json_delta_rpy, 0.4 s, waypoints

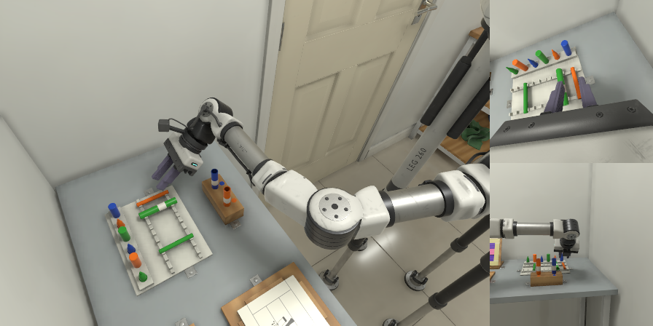R 613 -624 83, 71 -22 -67, -36 -93 -8, 28. Base. Camera 865 -164 739, -51 -39 -76, -65 76 5

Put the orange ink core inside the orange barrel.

{"arm": {"position": {"x": 7.5, "y": -4.3, "z": -54.1}, "rotation": {"roll": -4.2, "pitch": 1.4, "yaw": 3.8}}, "base": {"forward": -0.1, "left": 0.0, "turn_left": 0.0}}
